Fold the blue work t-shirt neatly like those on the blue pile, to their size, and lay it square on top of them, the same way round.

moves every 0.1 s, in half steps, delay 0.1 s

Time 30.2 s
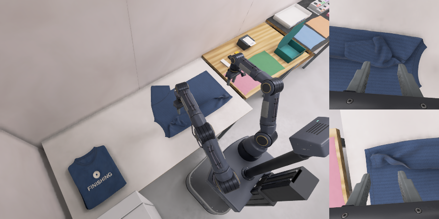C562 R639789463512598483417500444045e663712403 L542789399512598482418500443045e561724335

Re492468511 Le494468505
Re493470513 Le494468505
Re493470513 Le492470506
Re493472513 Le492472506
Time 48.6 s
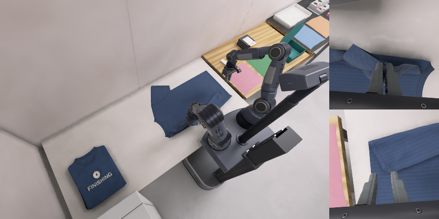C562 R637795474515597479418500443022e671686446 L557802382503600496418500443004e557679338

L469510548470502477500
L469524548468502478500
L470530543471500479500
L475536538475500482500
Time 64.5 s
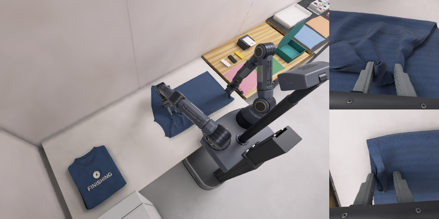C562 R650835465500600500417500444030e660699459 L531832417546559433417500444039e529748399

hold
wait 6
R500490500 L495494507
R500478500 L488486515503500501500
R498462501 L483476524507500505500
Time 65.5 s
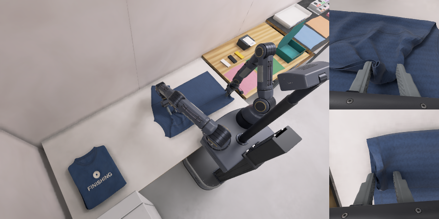C562 R650834466500600500417500444030e660698458 L530831418546559433417500444040e529749400

R496452505 L482466525512500510500
R496450505499500498500 L489460517515500510500
R493456504496500497500 L500458500515500510500
R493454504494500497500 L507454492517500511500
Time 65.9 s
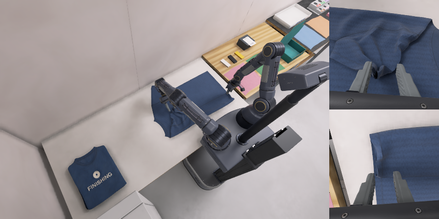C562 R649824467501600499417500444030e667692453 L527825422542567438417500444040e530743399

R491446505494500497500 L510446488521500514500
R490438503493500495500 L510436488524500515500e501402445
R488434504493500495500 L510432485524500517500e507404440
R489434506492500493500 L509432486523500517500
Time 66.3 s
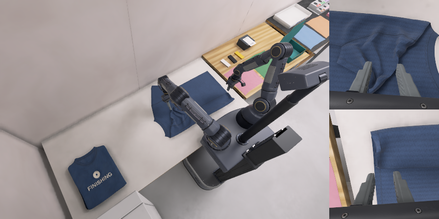C562 R647813468504600494417500444030e674687447 L529813420535579450417500444040e529724390

R489436506492500493500 L510434488523500517500
R489436506491500496500 L510434488524498515500
R490442503494500497500 L510440488521500514500
R493450504494500497500 L509446491517500511500
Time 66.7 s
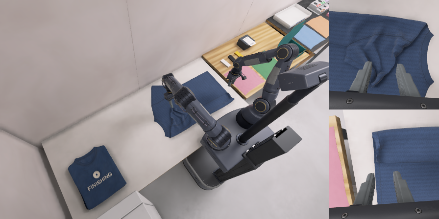C562 R645800469508599488417500444030e678683441 L531800417525590464418500443040e534705377

R495460503495500496500 L505458493515500510500
R496478502496500497500 L504476495
L503490496
hold
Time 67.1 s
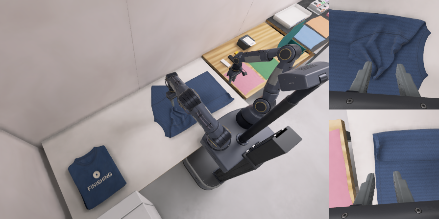C562 R644793470510598486417500444030e680682438 L532793416519594472417500444040e538696368

hold
R494516485498500496530 L509516486500500500520
R490534472495500496500 L517534473499500498500
R484548461493500495500 L523548463
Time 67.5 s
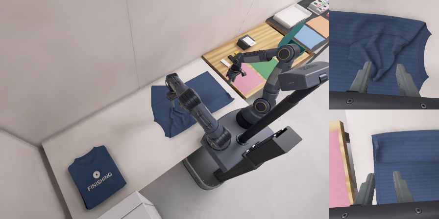C562 R643795468511598484417500444030e679682439 L533795415519594472417500444040e538696368

R481556456490500494500 L527556457496500497500
R478564449489500492500 L531562452496500497500
R476570445487500493500 L532566449496500497500
R477570444487500493500 L534568448496500497500
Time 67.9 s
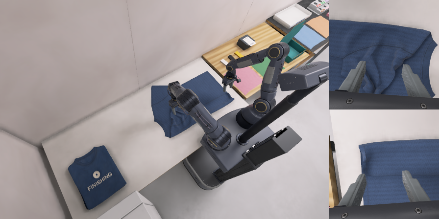C562 R638808459516596477417501444060e669687446 L538807406521593469417500444060e536698368

R477570444489500492500 L536570447496500497500
R478564449489500492500 L531564452496500497500e479528511
R479562452490500494500 L530560453496500497500
R482552457491500496500 L527552461
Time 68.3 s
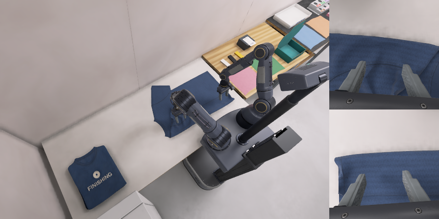C562 R633822448522593469417500444060e655696455 L545821395523591466417500444060e533702371

R487544466493500495500 L522544468499500498500
R492546480 L514544479
R498546492 L504544491
R502530499 L502530499
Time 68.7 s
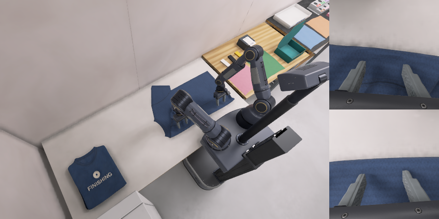C562 R630832442524590465418501443060e645705459 L548831390524591466417500444060e530707374

hold
hold
L502498499
hold
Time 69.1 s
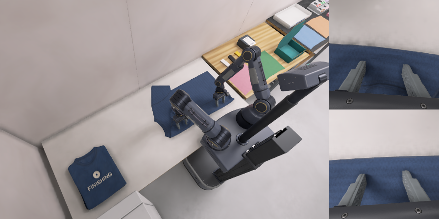C562 R631835442524591465417500444060e643708461 L548834390524591466417500444060e529710376

hold
hold
L503498501
hold
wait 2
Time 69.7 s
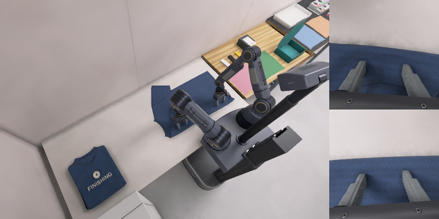C562 R630835442524591465417500444060e643708461 L548834390524591466417500444060e529710376

R502500499
R502502499 L501500497
L501502497
R502502499 L502504499
R502502499
R502504499 L502502499
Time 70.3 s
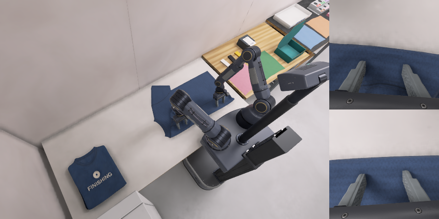C562 R631835442524591465417500444060e643708461 L548834390524591466417500444060e529711376

hold
L502502499
hold
R502502499
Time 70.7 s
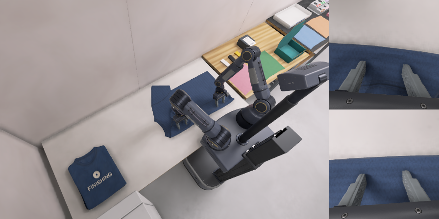C562 R631836442524591465417500444060e643709461 L548835390524591466417500444060e529711377

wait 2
L501500497
R505502493 L505500493
R510500488 L510502488
R513500482 L514502484
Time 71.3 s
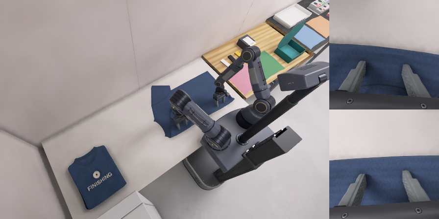C562 R631836442524591465417500444060e643709461 L549835389524591466417500444060e529711377

R515502481 L513502482
R515502481 L513500482
R513502482 L512500485
R510502488 L508500489
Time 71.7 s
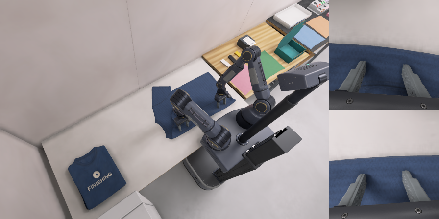C562 R633836439524591465417500444060e643708460 L551836386524591466417500444060e529710376

hold
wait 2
L504500498
R505500493 L505502493
R510500488 L509502486
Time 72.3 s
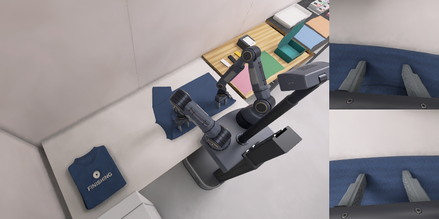C562 R634836438524591465417500444060e643708460 L552836385524591466417500444060e529710376

R513502482 L513500482
R516502478 L517500477
R517500477 L519500476
R517500477 L518500475
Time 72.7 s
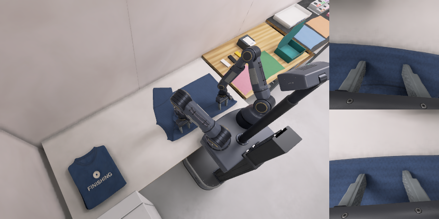C562 R636836435524591465417500444060e642707460 L554836382524591466417500444060e530709376

R517502477 L518502475
R517502477 L518500475
R517500477 L518500475
R517500477 L518502475
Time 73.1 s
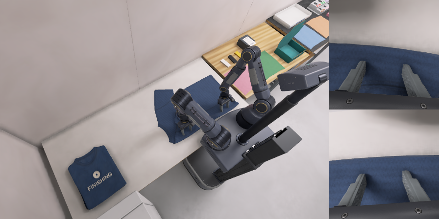C562 R639836431524591465417500444060e642707459 L557836378524591466417500444060e530708376

R513502482 L517500480
R510502485 L512500485
R507500492 L509502491
hold
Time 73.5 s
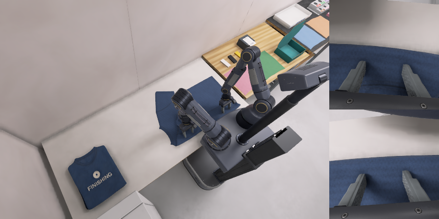C562 R641836427524591465417500444060e641706458 L560836373524591466417500443060e531708376

hold
R503502496
hold
R503498496500500500490 L501498497500500500490
R502482499501500502490 L499482498500500500490
R500464500501498502490 L496464502500500500490
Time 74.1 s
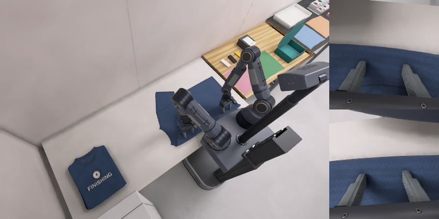C562 R641836426524591465417500444060e641706458 L560836373524591466417500444060e531707376

R496458502502496504490 L494456505503504501500
R496460505503492505486 L491458509504508500480
R496464514501486506500 L488462515506514499500
R496468522502482508500 L483462523509518500500
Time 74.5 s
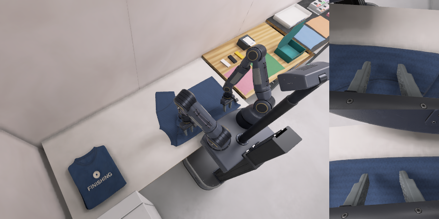C562 R641828427523592467419499441050e646699454 L559828374523591467416501446037e534701370

R495468534503478510500 L478462532511522499500
R496468540503476510500 L474462536511522499500
R495470550501476511500 L469462544511524499500
R492472558502476512500 L463462551511524499500
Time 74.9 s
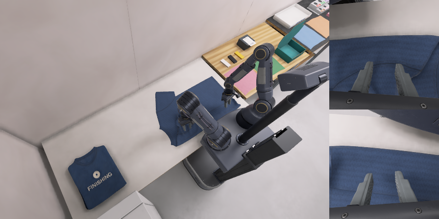C562 R640821434521594472429495430036e654693451 L554820380519593470409505459036e537695363

R491474565502474512500 L462466556512526498500
R492476567504474512500 L459470560512526498500
R492478570504474512500 L458472563512526498500
R491482573502474512500 L456476566513526500500
